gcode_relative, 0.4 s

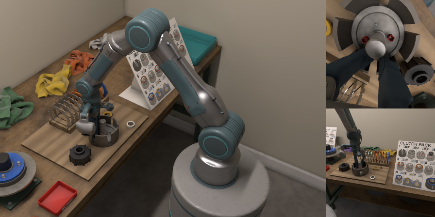R 526 170 48, 0 0 -100, -64 77 0, 12. Base. Camera -407 745 1108, 52 -55 -65, -69 -72 5

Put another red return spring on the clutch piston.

G91 G1 X0.3 Y0.2 Z-0.2 A0.0 B0.0 C0.0 S26.9
